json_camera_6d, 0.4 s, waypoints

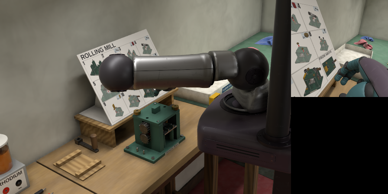R 57 -32 1518, -27 53 80, 47 -65 59, 41, tips 15 19 125, 24 75 125, 6 75 125, -10 40 66, -22 39 59. Camera 798, -6 -91 -42
{"arm": {"position": [0.057, -0.032, 1.518], "rotation": [-0.840, -0.538, 0.070, 0.469, -0.653, 0.594], "gripper": 0.041, "thumb": [0.015, 0.019, 0.125], "index": [0.024, 0.075, 0.125], "middle": [0.006, 0.075, 0.125], "ring": [-0.010, 0.040, 0.066], "little": [-0.022, 0.039, 0.059]}}

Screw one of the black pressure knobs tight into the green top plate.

{"arm": {"position": [0.082, -0.002, 1.565], "rotation": [-0.987, 0.091, -0.132, -0.160, -0.476, 0.865], "gripper": 0.042, "thumb": [0.015, 0.018, 0.125], "index": [0.024, 0.075, 0.125], "middle": [0.006, 0.075, 0.125], "ring": [-0.010, 0.040, 0.065], "little": [-0.021, 0.039, 0.059]}}
